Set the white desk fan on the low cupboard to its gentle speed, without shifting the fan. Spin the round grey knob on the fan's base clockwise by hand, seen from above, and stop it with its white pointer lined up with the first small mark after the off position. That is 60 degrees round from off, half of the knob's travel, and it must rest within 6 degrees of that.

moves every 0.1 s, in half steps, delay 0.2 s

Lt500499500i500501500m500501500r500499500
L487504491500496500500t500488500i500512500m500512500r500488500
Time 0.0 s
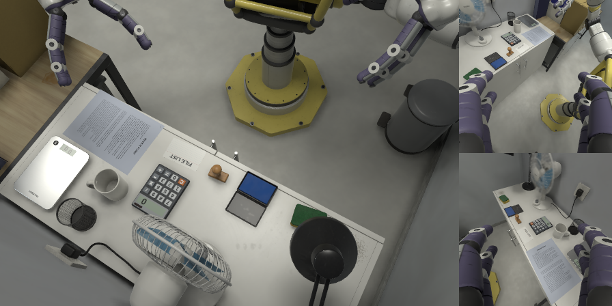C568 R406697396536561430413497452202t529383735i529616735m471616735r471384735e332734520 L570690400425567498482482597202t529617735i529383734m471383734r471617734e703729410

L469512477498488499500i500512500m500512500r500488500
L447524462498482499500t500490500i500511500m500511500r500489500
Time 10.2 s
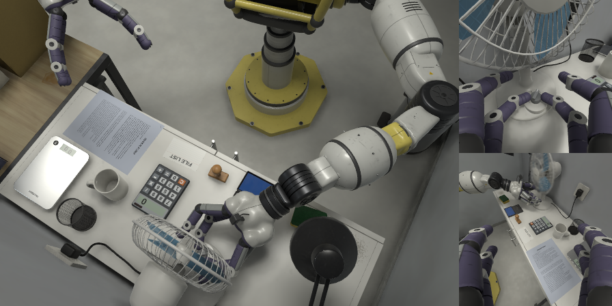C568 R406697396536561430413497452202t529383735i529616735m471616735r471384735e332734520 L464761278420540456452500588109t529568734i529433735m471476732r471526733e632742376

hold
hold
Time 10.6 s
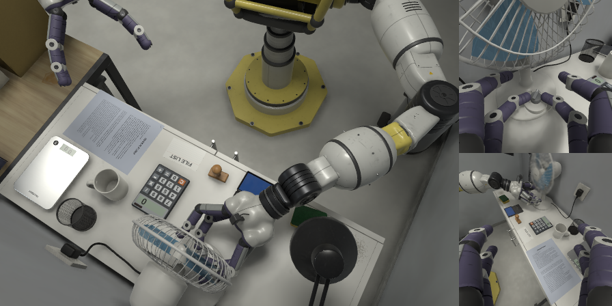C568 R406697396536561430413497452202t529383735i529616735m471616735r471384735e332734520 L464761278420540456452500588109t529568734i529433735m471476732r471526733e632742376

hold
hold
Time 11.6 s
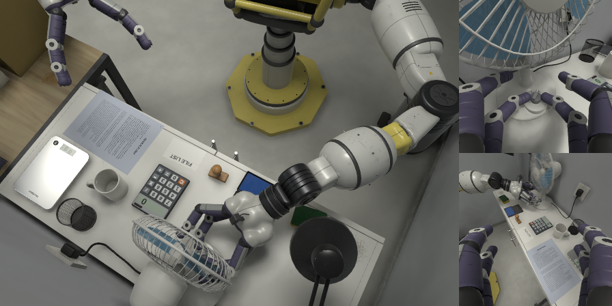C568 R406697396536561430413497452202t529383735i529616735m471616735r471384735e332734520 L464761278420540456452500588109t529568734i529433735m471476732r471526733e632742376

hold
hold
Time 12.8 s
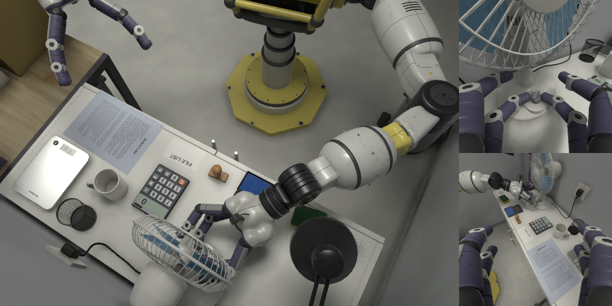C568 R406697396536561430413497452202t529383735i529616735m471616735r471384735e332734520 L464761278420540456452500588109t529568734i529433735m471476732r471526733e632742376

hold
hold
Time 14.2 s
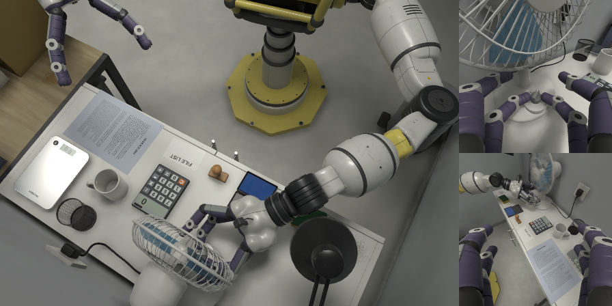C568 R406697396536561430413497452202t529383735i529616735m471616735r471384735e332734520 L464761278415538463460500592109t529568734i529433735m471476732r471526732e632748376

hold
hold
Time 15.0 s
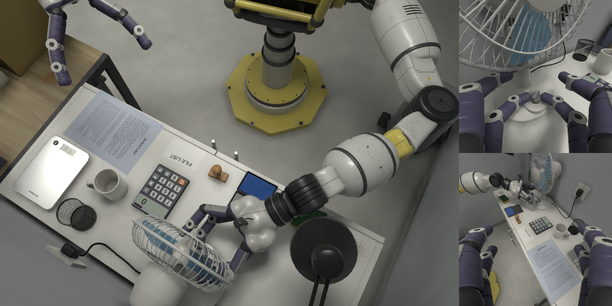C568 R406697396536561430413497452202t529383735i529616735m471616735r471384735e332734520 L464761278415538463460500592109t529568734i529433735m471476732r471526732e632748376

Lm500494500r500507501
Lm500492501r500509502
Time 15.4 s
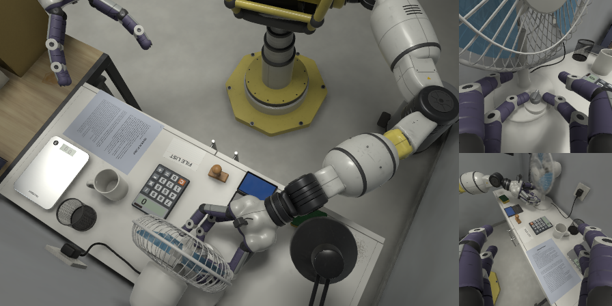C568 R406697396536561430413497452202t529383735i529616735m471616735r471384735e332734520 L464761279415538463460500592109t529568734i529433735m471470732r471534733e632748375

Lm500488503r500511502
Lm500489502r500510501
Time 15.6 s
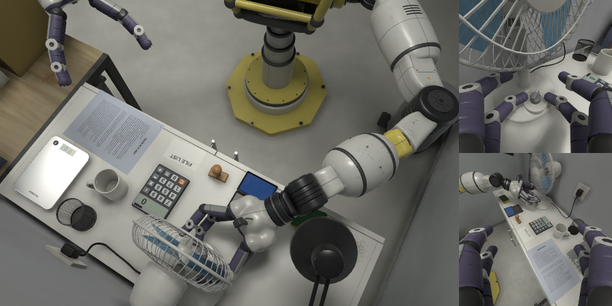C568 R406697396536561430413497452202t529383735i529616735m471616735r471384735e332734520 L464761279415538463460500592109t529568734i529433735m471464733r471540734e632749376

Lm500490501r500509501
Lm500491500r500509500
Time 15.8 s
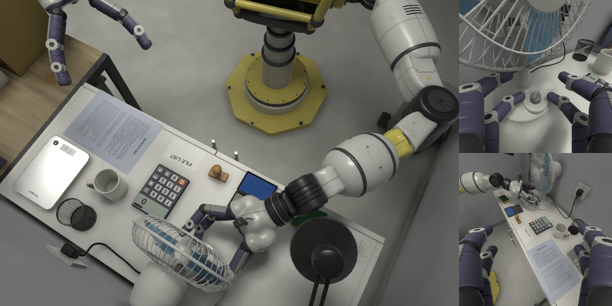C568 R406697396536561430413497452202t529383735i529616735m471616735r471384735e332734520 L464761278415538463460500592109t529568734i529433735m471456736r471548736e632749376

Lm500492500r500509500
Lm500492500r500508499
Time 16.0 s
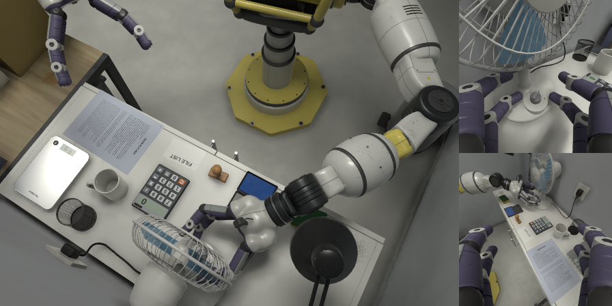C568 R406697396536561430413497452202t529383735i529616735m471616735r471384735e332734520 L464761278415538463460500592109t529568734i529433735m471450736r471553736e632749376

Lm500492500r500508499
Lm500492499r500508499
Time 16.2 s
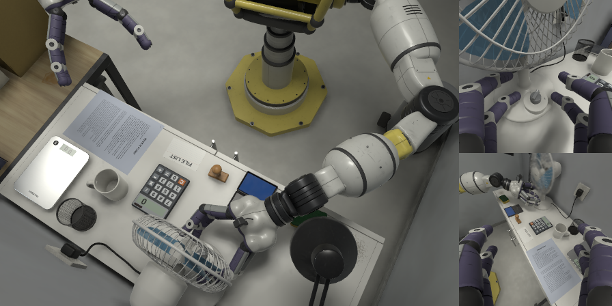C568 R406697396536561430413497452202t529383735i529616735m471616735r471384735e332734520 L464761278415538463460500592109t529568734i529433735m471447736r471557736e632749376

Lm500492499r500507499
Lm500492499
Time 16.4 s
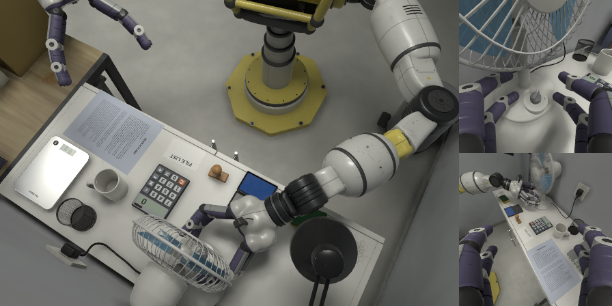C568 R406697396536561430413497452202t529383735i529616735m471616735r471384735e332734520 L464761278415538463460500592109t529568734i529433735m471442736r471562735e632749376

L507498504r500502500
L523494511
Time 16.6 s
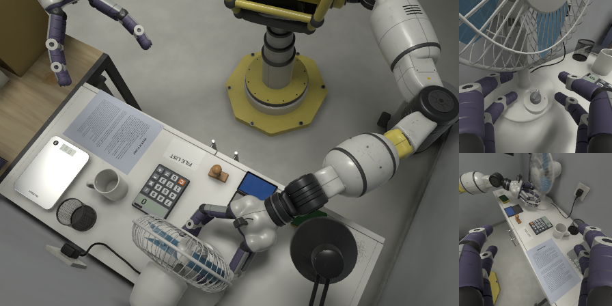C568 R406697396536561430413497452202t529383735i529616735m471616735r471384735e332734520 L464761278415538463460500592109t529568734i529433735m471437735r471566734e632749376

L539488517500498500500
L549482523501496498500
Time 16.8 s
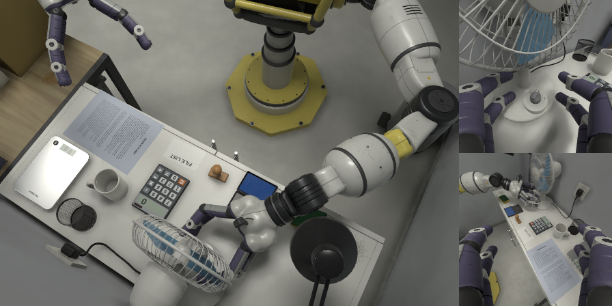C568 R406697396537561430413497452202t529383735i529616735m471616735r471384735e332734520 L465761279415538463460500591109t529568734i529433735m471433735r471567734e634748376

L547476529504490491500
L540474535508480483500
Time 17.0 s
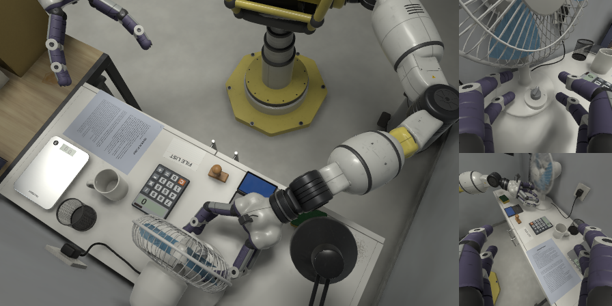C568 R406697396537561430413497451202t529383735i529616735m471616735r471384735e332734520 L470760281416538461458500591109t529568734i529433735m471433735r471567735e640746377

Re500496500 L529470542512472481500e510398516
L524470544515470478500e492396517
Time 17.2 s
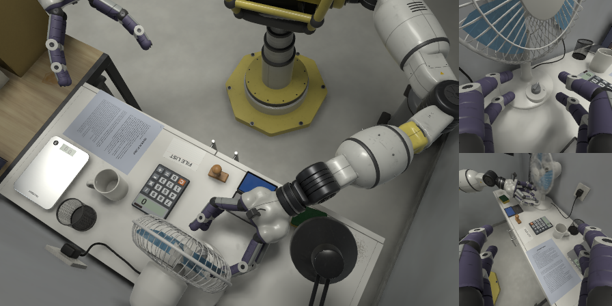C568 R406697396537561430413497451202t529383735i529616735m471616735r471384735e332734520 L475757284419541458454500589109t529568734i529433735m471433735r471567735e645739378

L522466546517470477500e477408514
L517468549517468477500e462414514
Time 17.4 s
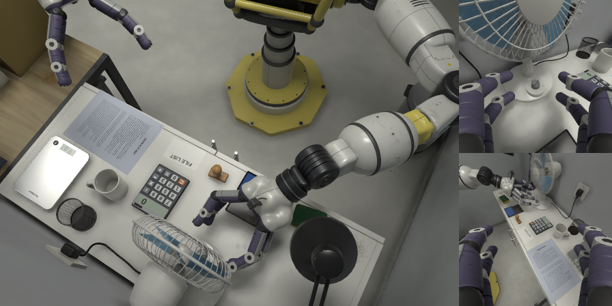C568 R406697396537561430413497452202t529383735i529616735m471616735r471384735e332734520 L479754289429549450442499582109t529568734i529433735m471433735r471567735e645728380

L513462550517468479500
L507458558519468479500
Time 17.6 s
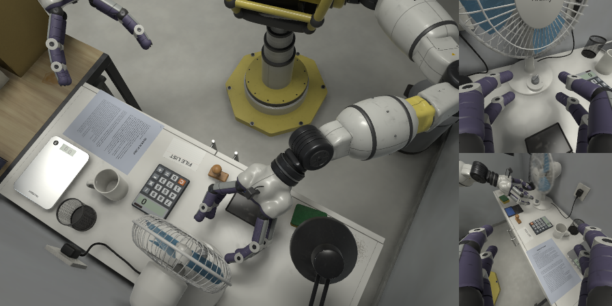C568 R406698396537561430413497452202t529383735i529616735m471616735r471384735e332734520 L481752293436555447435499576109t529568734i529433735m471433735r471567735e643720382

L503464553518472481500
L497472544514476484500
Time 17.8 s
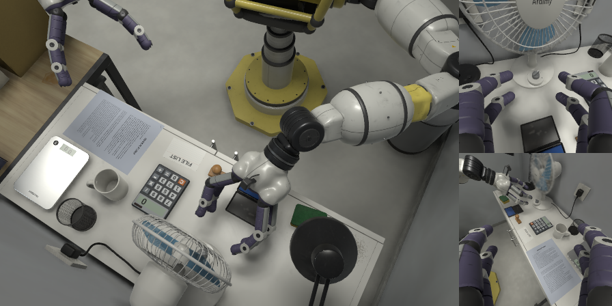C568 R406697396537561430413497452202t529383735i529616735m471616735r471384735e332734520 L483748298446562443427499568109t529568734i529433735m471433735r471567735e638712383

L497480530512484489500
L496490516
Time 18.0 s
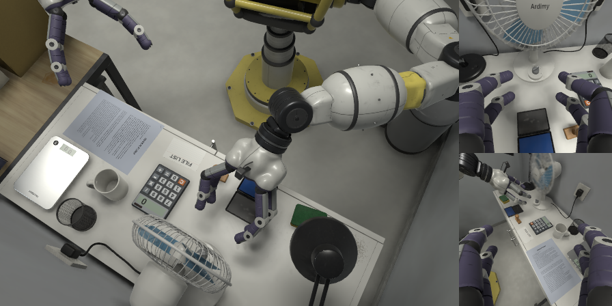C568 R406697396537561430413497452202t529383735i529616735m471616735r471384735e332734520 L484744304457569442419499559109t529568734i529433735m471433735r471567735e633706385

hold
L500500498501500498500
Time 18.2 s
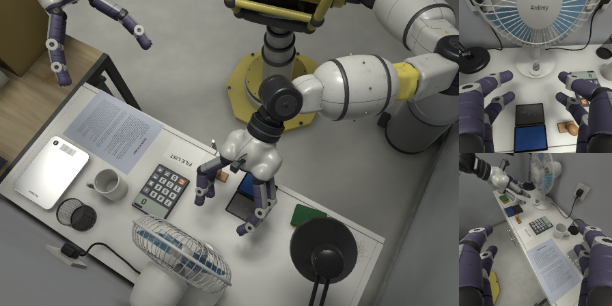C568 R406697396536561430413497452202t529383735i529616735m471616735r471384735e332734520 L484743306460571442417500556109t529568734i529433735m471433735r471567735e630704385

hold
hold
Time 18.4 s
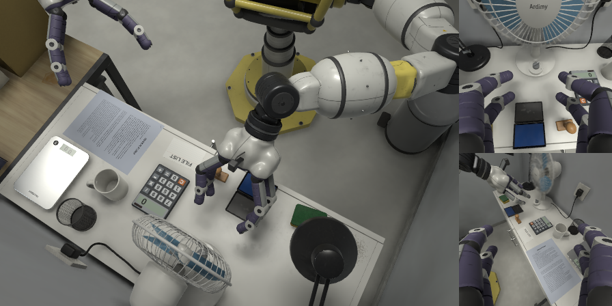C568 R406697396536561430413497452202t529383735i529616735m471616735r471384735e332734520 L484743306461572442417500556109t529568734i529433735m471433735r471567735e629704385

hold
hold
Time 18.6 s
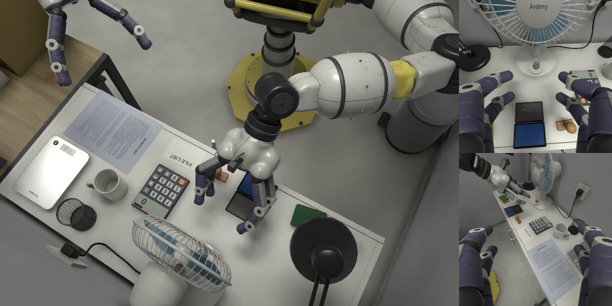C568 R406697396536561430413497452202t529383735i529616735m471616735r471384735e332734520 L484743306461572443417500556109t529568734i529433735m471433735r471567735e629703385

hold
hold
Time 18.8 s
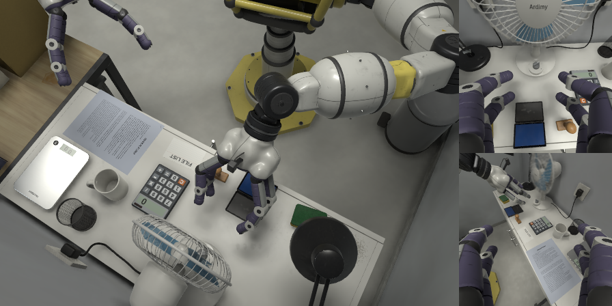C568 R406697396536561430413497452202t529383735i529616735m471616735r471384735e332734520 L484743306461572443417500556109t529568734i529433735m471433735r471567735e629703385

hold
hold
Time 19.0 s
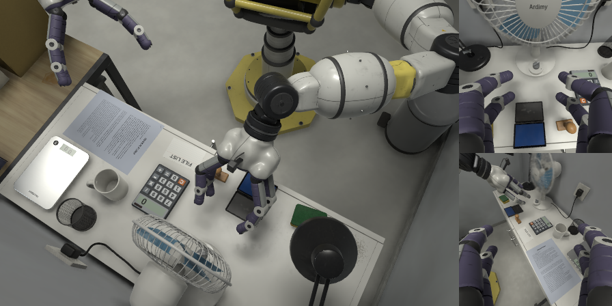C568 R406697396536561430413497452202t529383735i529616735m471616735r471384735e332734520 L484743306461572443417500556109t529568734i529433735m471433735r471567735e629703385

hold
hold
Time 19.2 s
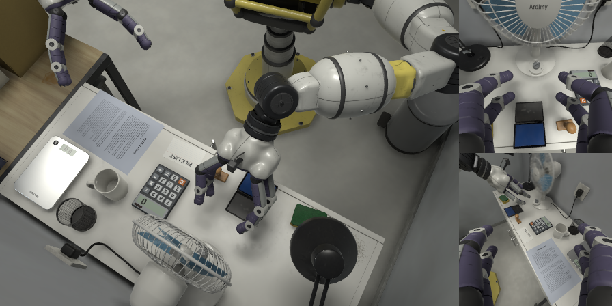C568 R406697396536561430413497452202t529383735i529616735m471616735r471384735e332734520 L484743306461572443417500556109t529568734i529433735m471433735r471567735e629703385

hold
hold
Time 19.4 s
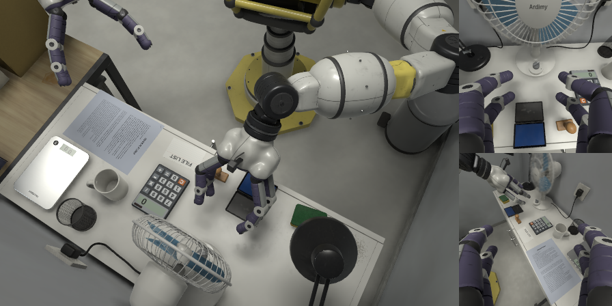C568 R406697396536561430413497452202t529383735i529616735m471616735r471384735e332734520 L484743306461572443417500556109t529568734i529433735m471433735r471567735e629703385

hold
hold
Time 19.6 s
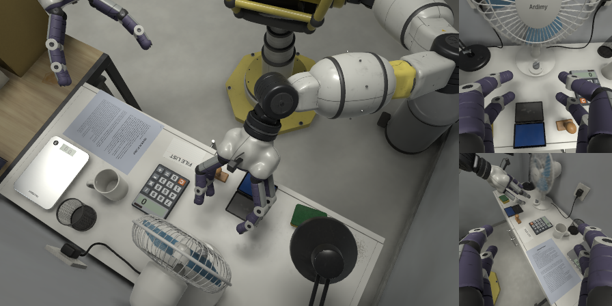C568 R406697396536561430413497452202t529383735i529616735m471616735r471384735e332734520 L484743306461572443417500556109t529568734i529433735m471433735r471567735e629703385

hold
hold
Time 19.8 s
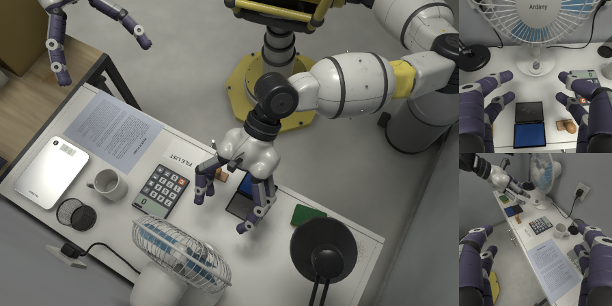C568 R406697396536561430413497452202t529383735i529616735m471616735r471384735e332734520 L484743306461572443417500556109t529568734i529433735m471433735r471567735e629703385

hold
hold
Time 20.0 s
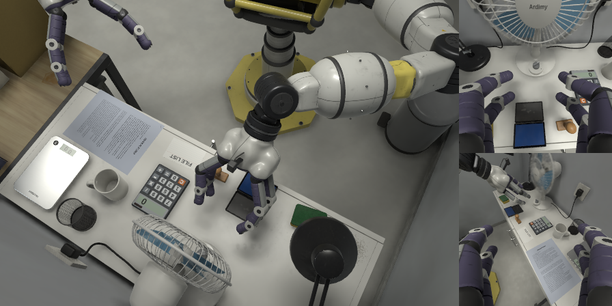C568 R406697396536561430413497452202t529383735i529616735m471616735r471384735e332734520 L484743306461572443417500556109t529568734i529433735m471433735r471567735e629703385

hold
hold
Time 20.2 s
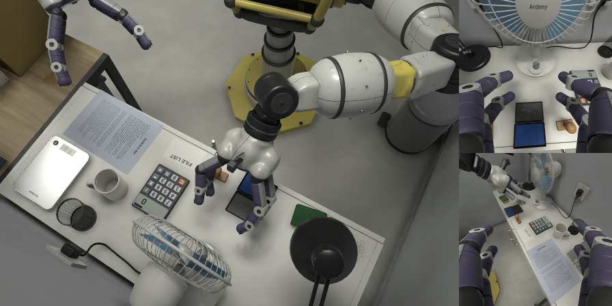C568 R406697396536561430413497452202t529383735i529616735m471616735r471384735e332734520 L484743306461572443417500556109t529568734i529433735m471433735r471567735e629703385

hold
hold
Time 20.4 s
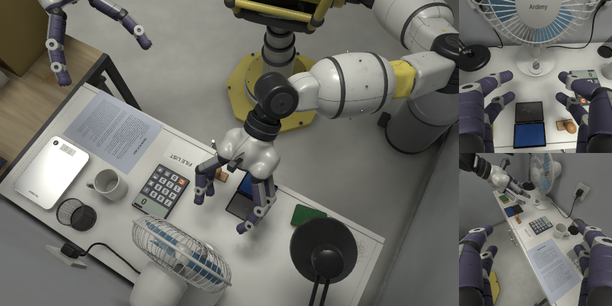C568 R406697396536561430413497452202t529383735i529616735m471616735r471384735e332734520 L484743306461572443417500556109t529568734i529433735m471433735r471567735e629703385

hold
hold
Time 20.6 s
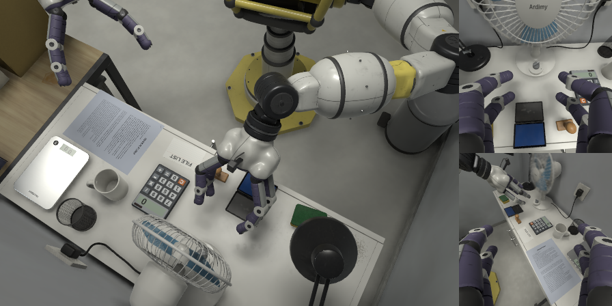C568 R406697396536561430413497452202t529383735i529616735m471616735r471384735e332734520 L484743306461572443417500556109t529568734i529433735m471433735r471567735e629703385

hold
hold
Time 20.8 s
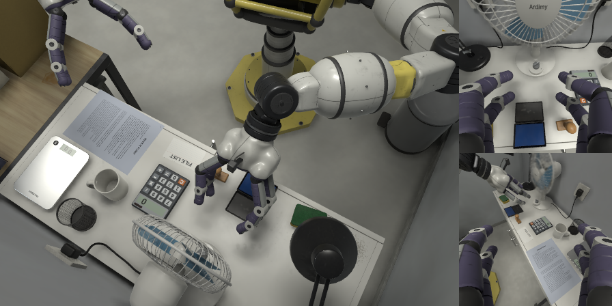C568 R406697396536561430413497452202t529383735i529616735m471616735r471384735e332734520 L484743306461572443417500556109t529568734i529433735m471433735r471567735e629703385

hold
hold
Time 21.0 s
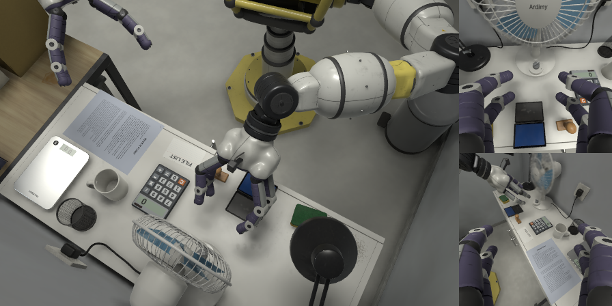C568 R406697396536561430413497452202t529383735i529616735m471616735r471384735e332734520 L484743306461572443417500556109t529568734i529433735m471433735r471567735e629703385

done
